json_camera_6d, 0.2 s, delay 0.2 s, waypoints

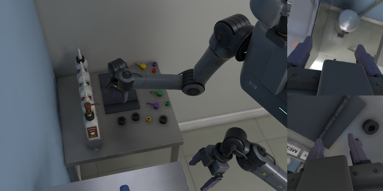R -117 7 1782, 0 62 78, 85 42 -33, 54. L 199 285 1321, -47 66 58, -31 -74 59, 94. Base. Camera 2243, 0 -62 -78
{"right": {"position": [-0.117, 0.007, 1.782], "rotation": [0.529, -0.666, 0.527, 0.849, 0.416, -0.327], "gripper": 0.054}, "left": {"position": [0.199, 0.285, 1.321], "rotation": [-0.824, -0.099, -0.558, -0.313, -0.741, 0.594], "gripper": 0.094}, "base": [0.000, 0.000, 0.000]}

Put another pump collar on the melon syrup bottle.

{"right": {"position": [-0.106, 0.087, 1.753], "rotation": [0.394, -0.718, 0.573, 0.919, 0.310, -0.244], "gripper": 0.054}, "left": {"position": [0.199, 0.285, 1.321], "rotation": [-0.823, -0.100, -0.559, -0.313, -0.741, 0.594], "gripper": 0.094}, "base": [0.000, 0.000, 0.000]}
